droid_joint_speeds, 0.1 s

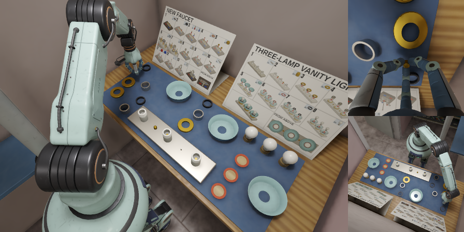R joints -43 54 70 -6 51 -14, 442 431 55, 0 0 -100, 50 87 0, 9, tips 0 -12 146, 12 7 146, -11 6 146. Torso joints 291. Base. Camera 41 -279 743, 39 42 -82, 69 -72 -4

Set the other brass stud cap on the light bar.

[0.20, -0.55, 0.99, -0.02, -0.46, -0.14, 1.00, 0.000, -0.022, 0.009, 0.026, 0.016, 0.019, -0.016, 0.017, 0.010, 0.000, 0.000, 0.000, 0.00]
